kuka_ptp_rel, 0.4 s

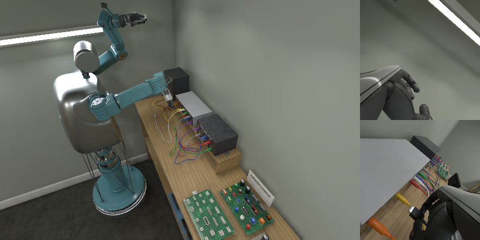R joints 109 10 -114 79 93 -104 167, 518 -140 975, 10 3 -99, -19 -98 -5, 6, tips 17 34 107, 17 64 109, 6 45 63. L joints 117 -8 -32 91 42 -87 118, 389 -146 1545, 15 -97 -17, -98 -13 -13, 18, tips 17 -24 107, 17 -70 108, 7 -43 74. Torso joints 306. Base. Camera -25 -1127 1743, 42 66 -62, 83 -56 -4

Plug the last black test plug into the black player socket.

R: PTP_REL {A1 -0.77, A2 -1.03, A3 -0.10, A4 -4.89, A5 -1.09, A6 0.15, A7 -3.76}
R: GRIP(0.0)
